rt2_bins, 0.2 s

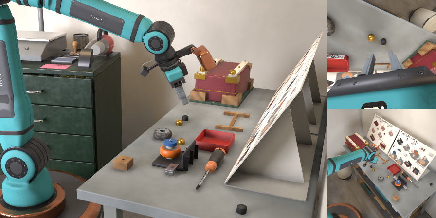R 473 369 886, 14 37 -92, -83 55 10, 38. Camera 1404 -650 1329, -67 67 -33, 70 71 1

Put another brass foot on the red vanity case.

0 128 117 123 129 119 147 166
